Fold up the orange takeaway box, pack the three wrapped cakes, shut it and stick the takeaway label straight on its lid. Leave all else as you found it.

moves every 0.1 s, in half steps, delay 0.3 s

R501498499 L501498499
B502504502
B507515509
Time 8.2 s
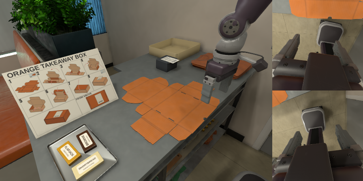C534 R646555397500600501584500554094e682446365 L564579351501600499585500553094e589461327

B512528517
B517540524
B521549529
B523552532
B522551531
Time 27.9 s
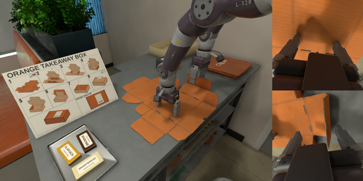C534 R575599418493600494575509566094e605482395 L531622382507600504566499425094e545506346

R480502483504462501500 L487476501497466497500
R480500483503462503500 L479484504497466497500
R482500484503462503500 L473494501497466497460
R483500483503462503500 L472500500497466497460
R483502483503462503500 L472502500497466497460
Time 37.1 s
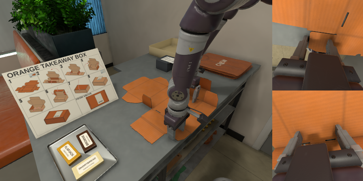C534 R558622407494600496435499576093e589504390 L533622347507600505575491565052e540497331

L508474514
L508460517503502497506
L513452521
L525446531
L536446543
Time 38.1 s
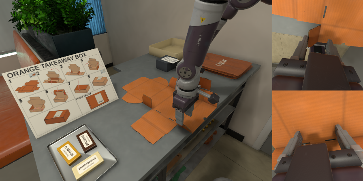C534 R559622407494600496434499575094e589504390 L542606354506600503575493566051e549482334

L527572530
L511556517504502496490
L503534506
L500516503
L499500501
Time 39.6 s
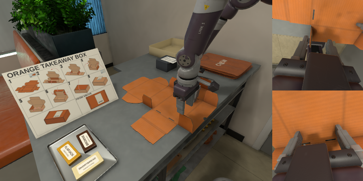C534 R559622407494600496434499575094e589504390 L540599359509599506576489564050e549478332

L407550488
L411556492
L412560494
L415556494
L448534495
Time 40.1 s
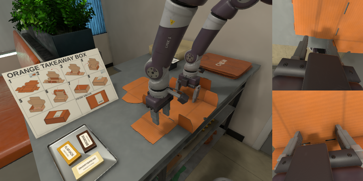C534 R559622407494600496434499575094e590503390 L515606352509599505576489564050e533487327

L482512498
hold
L500500500
hold
hold
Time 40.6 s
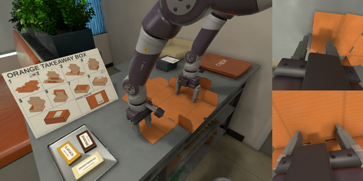C534 R558622407494600496434499575094e590503390 L499617351509599505576490564050e523500326

hold
L500500500
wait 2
L504516499500498500500
L510530499500496500500
L510530501
L508522506
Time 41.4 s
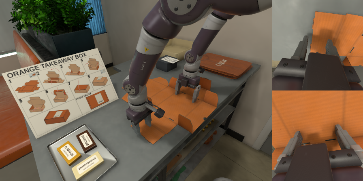C534 R558622407494600496434499575094e589503390 L499617351508600505576490564050e523500326

L511512509
L515508513
L515504513
L511500509
L508488506
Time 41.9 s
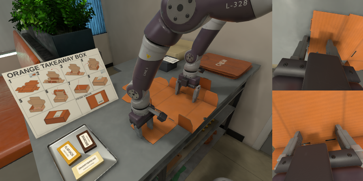C534 R558622407494600496434499575094e589504390 L501622352507600505575491566052e523504328

L510474507
L513460510
L518450516
L532444527
L544444539
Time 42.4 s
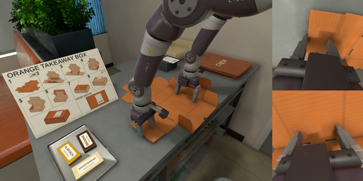C534 R558622407495600496434499575094e589503390 L502618353507600505575492566053e525501328

L558460550
L569480561
L572508564
L567534560
L552558547
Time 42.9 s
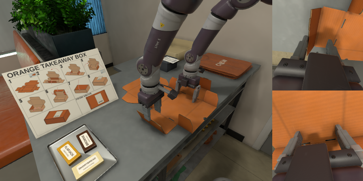C534 R558622407494600496434499575094e589504390 L512605361507600504575492566051e533490331

L532572530
L514560514
L504540504503500497500
L501520501
L500508500
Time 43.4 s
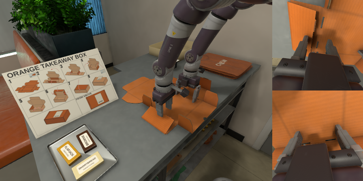C534 R558622407494600496434499575094e590503390 L525616373508600504575492566050e540497341

hold
hold
hold
L489460489
L476416476500500500510
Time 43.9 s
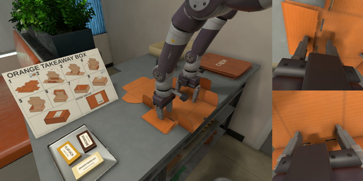C534 R558622407494600496434499575094e589504390 L526619373508600505575490566050e540501342

L465402467
L459412462499500499534
L455440460
L455476460
L463524469
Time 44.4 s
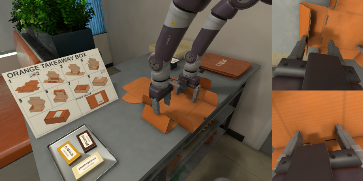C534 R558622407494600496434499575094e589504390 L520603368508599506575490566074e539490336

L479564481
L500584503
L520588517
L532570527
L531546529
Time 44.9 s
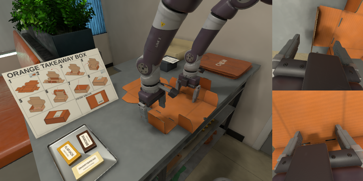C534 R558622407494600496434499575094e590503390 L512607361509599505575489566094e533489330

L522530520
L513522513501500501500
L513512510
L517506514
L514504514
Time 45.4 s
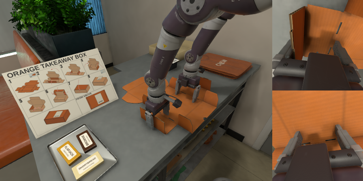C534 R558622407494600496434499575094e589503390 L518621366509599505575490566094e534502338

L510498510
L510484510
L511470511
L515454516
L521444521
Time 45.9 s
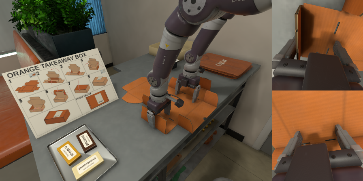C534 R558622407495600496434499575094e589504390 L519621367507600504575492566094e536503339

L531442529
L530448527
L494460497
L455462463
L459440464
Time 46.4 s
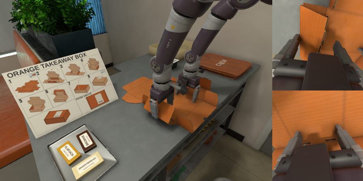C534 R558622407495600496434499575094e589504390 L523608371507600504575492566094e540493338

L486420483500504500500
L514440494499516501500
L533476496500530503500
L538496496500536503500
L537500495500538503500
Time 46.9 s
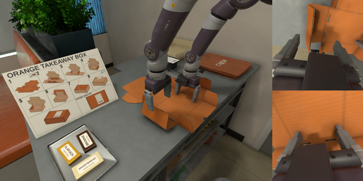C534 R558622407494600496434499575094e590503390 L518593366508600506576490564094e539481331

L537502495500538503500
L538500493500538503500
L538502496499538504500
L537504497499538504500
L537504500500536503500
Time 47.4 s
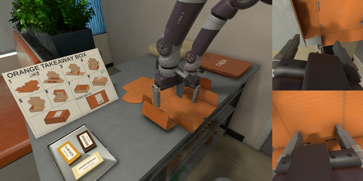C534 R558622407494600496434499575094e590504390 L528592364506600504593493535094e545477331

L537504503503536503500
L538508502501538504500
L535508505500536503500
L535508507500536503500
L537510506500536503500
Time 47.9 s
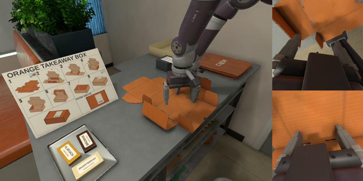C534 R558622407494600496434499575094e589504390 L538593364504600503600496500094e552475332

L535510507500538503500
L534510509501538504500
L534514509501536504500
L534518509500536503500
L530520507500536503500
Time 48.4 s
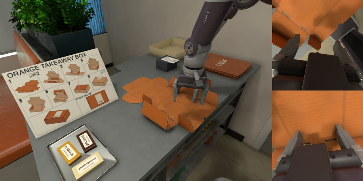C534 R558622407494600496434499575094e589504390 L547595365501600502594500466094e558476335

L524524507503536503500
L520530506503538503500
L517534506500536503500
L513534504500524503500
L508536503501512501500
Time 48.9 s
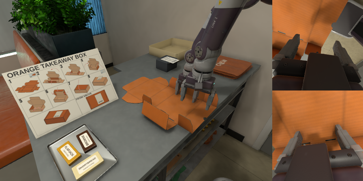C534 R558622407494600496434499575094e589504390 L555601367498600503577503436094e563479338

L507536501
L506536503
L504538501500500500500
L504536501
L503520500
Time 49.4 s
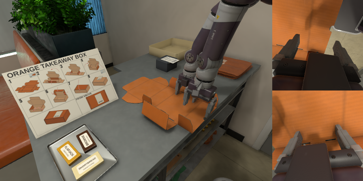C534 R558622407494600496434499575094e589503390 L558611368497600503566504425094e565487343

hold
L500500500
hold
L499502501
L497514500
L494528500
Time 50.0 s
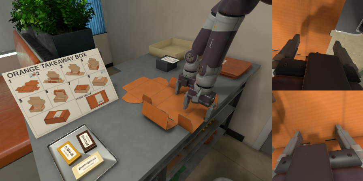C534 R558622407494600496434499575094e589504390 L559617368497600503566504425094e565493346

L494528503
L494522506
L489512511
L486502514
L487498513
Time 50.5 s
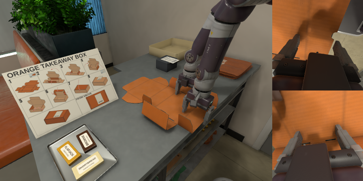C534 R558622407494600496434499575094e589503390 L558622369497600503566504425094e564497347

L489496514
L491494514503498500500
L494490514
L496482513
L494472514
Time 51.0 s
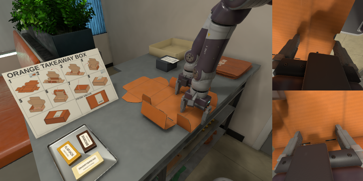C534 R558622407494600496435499576093e589504390 L557622370498600502565503424094e563499348

L491460517
L486448523
L479444530
L474450534503498500488
L481466527
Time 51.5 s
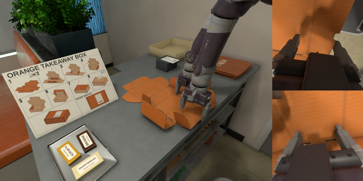C534 R558622407494600496435499576093e589504390 L556616371498600502565503424094e563494347

R499500501500500500500 L504508493500500500500
hold
L506506492
hold
hold
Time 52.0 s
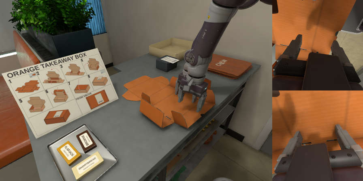C534 R558622407495600496435499576094e589503390 L553610373498600501565502424082e562488345

R501468499 L501466499501502501512
R501434499499502501500 L504434496501504501500
R500416497 L516432479501506501500
R501420496500504500500 L524456468501506501500
R500420500500504500500 L519502476501504501500
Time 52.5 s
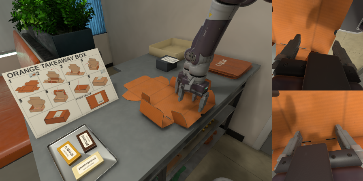C534 R558618408494600496435499576094e590501390 L553605374498600502565503424094e563487344

R500432503497504500500 L507548490500502500500
R499482504 L501570499
R499534504 L500566500
R500558500 L501542499
R500560497
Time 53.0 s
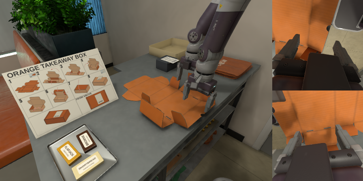C534 R558599408492600496438499578094e595485386 L557605369497600503562505422094e565481341

R501560496
R503556497
R501534499
R500512500
hold
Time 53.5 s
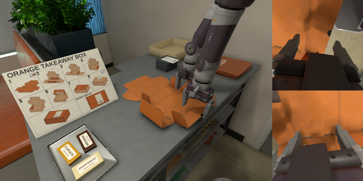C534 R558614408493600495438500578094e592496389 L557612369497600504562505422094e564489344

hold
hold
hold
hold
L503498497
hold
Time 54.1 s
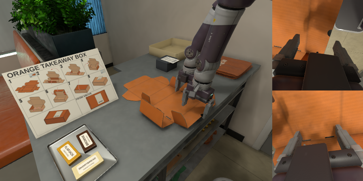C534 R558617408493600495438500578094e591500390 L557612369497600504562505422094e564489344

hold
hold
R500514497
R500528497
R501528499
R501520499
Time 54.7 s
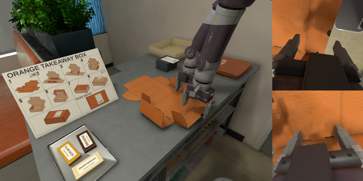C534 R558618408493600495438500578094e591500390 L557612369497600504562505422094e565488344

R503518497
R503524497 L500504500
L494528503
R503524497 L490550507
L484530515
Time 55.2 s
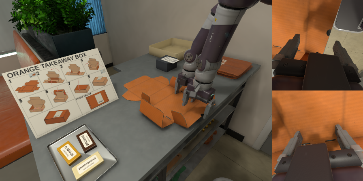C534 R558622408493600496438499578093e590504391 L557612369497600504562505422094e565489344

L479494527
L473460535
L470442538501500501488
L474448534
R506524494499498501500 L486468523503498500471
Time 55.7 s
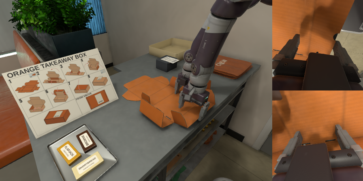C534 R557622408493600496438499579093e590504390 L554616372497600503562504421094e562494347

L499488507500498500500
L503498500499500499472
L504502496499500499500
L503504497499500499471
L501504499497500497500
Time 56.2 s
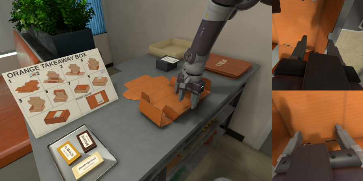C534 R557622408493600496439499579093e590504391 L551608376498600502562502421042e561488345

L500502503496498499500
L501502501496498499500
hold
L501508499
R504518496 L501512499
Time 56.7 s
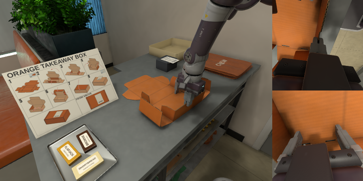C534 R557622408493600496439499579093e590504391 L551608376500600500561500421003e561488345

R504480496501498501500 L503518497
R504436496503498500500 L503522497
R500400500507500501500
R501396507506500500500
R493418535504500499500
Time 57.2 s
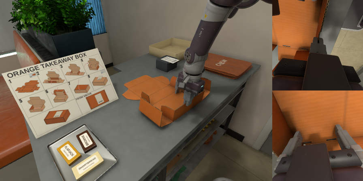C534 R558619408494600496438499579094e590503390 L551608376500600500561500421003e561489346

R484450566504500499500
R475480589504500499500
R474502599506500500500
R477528588507500499500
R483552571507500499500
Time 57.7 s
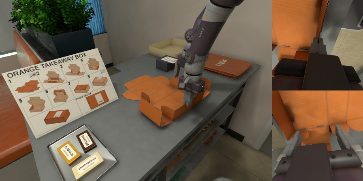C534 R556599417493600501438495578094e595488388 L551608376499600500561500421003e561489346

R490580541507500501500
R496590516507500501500
R499562501
hold
hold
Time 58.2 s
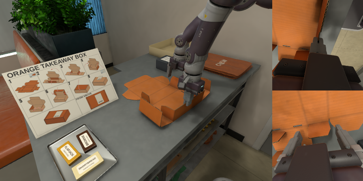C534 R551612435495600506438492578094e593506397 L551608376500600500561500421002e561489346

hold
R511500489500502500500
R521498479500504500500
R523490478500504500500
R523484475
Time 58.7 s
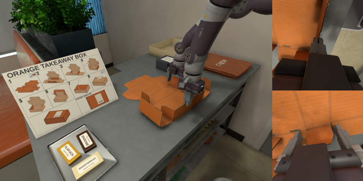C534 R551617434494600507438491578094e592512398 L551608376499600500561500421002e561489346

R523476469
R524468465496500496500
R529468461493500493500
R529470461492500494500
R531476458492500494500
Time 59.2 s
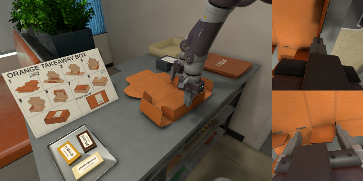C534 R556612429493599508440489579094e594502395 L551609376500600498560499420004e561489346

R533482456493502493491
R531492455492502491500
R533502454489500491487
R533512456489500491500
R529522463489500491495
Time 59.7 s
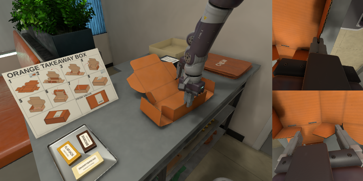C534 R562604420496600506440493580086e596491391 L552609375500600499560499420004e561490346

R520528475
R510530490
L500504500
L499492501499494499526
L499458501
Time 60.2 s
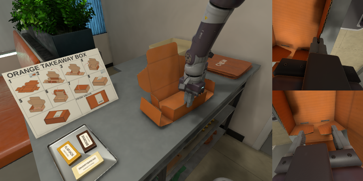C534 R567604412499600502440498580073e597487389 L552609375500600499560499420004e560490346

L496428501500494497500
L487436498503484494500
L476460501504472490500
L470472501506464489500
L467476501506464489500
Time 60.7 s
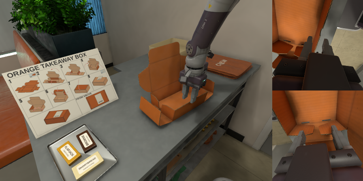C534 R568604412500600502440499580073e596488389 L551599375501600500563499422030e561483343

L469478500506464489500
L466478500506464489540
L465482498506466489540
L463486497506466489540
L463490494507466490531
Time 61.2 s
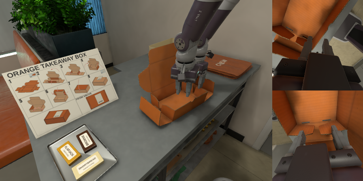C534 R568604412500600502440499580073e596488389 L544592375510599508585496447030e555477337

L462492493507466490500
L460494491509464489500
L460498491507464487500
L462500490506466489500
L462502490507466490500
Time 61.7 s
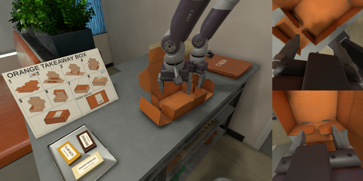C534 R568604412500600502440499580073e596488389 L534588373516597518596489476093e548475331

L460502491507464490500
L460502491506464489500
L462500490506466489500
L460502491507466490500
L459504493507466490500
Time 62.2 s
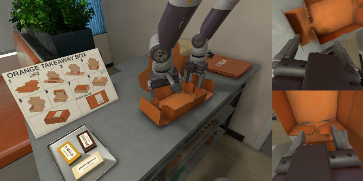C534 R568604412500600502440499580073e596488389 L524588370518594531597479508093e541477325

L460506494507464490500
L462508495507464490500
L460510497507466490500
L460516503506466489500
L465522507507468487500
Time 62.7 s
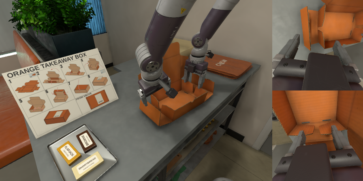C534 R568604412500600502440499580073e596488389 L513589367515590542587468537093e535479320

L480542508511478483500
L497560508519492479500
L506570509521498476500
L506564506520500478500
L506542503511500486500
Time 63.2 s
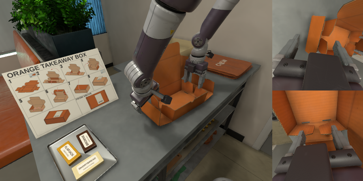C534 R568604412500600501440499580073e596488389 L506596368515584553570453554093e528487317

L503516503
hold
L500500503500500500500
L500500503
hold
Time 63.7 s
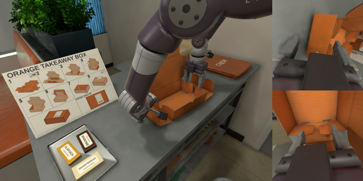C534 R568604412500600502440499580073e596488389 L507607369526575562563439548093e521503316

R503516497
R504510496
R504510496
R506510494496500499495
R506510494
